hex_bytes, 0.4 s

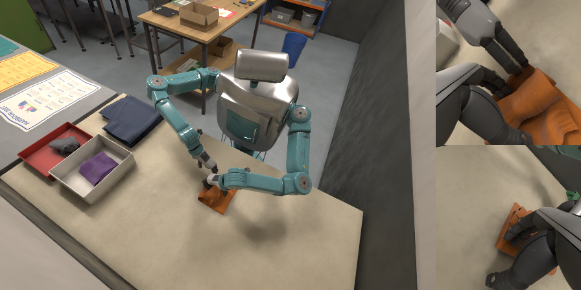R 9 849 505, -5 100 3, 82 5 -57, 60, tips 15 9 124, 21 84 126, 4 84 125. L 58 850 406, 12 99 -8, 83 -14 -54, 69, tips 15 -5 125, 21 -89 125, 4 -89 125. Base. Camera 1684, 6 79 61, 100 -7 0

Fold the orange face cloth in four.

80480683F8008008005F58008008008008008008008008008008008008008008004638008008007F27F880D800800800800800800
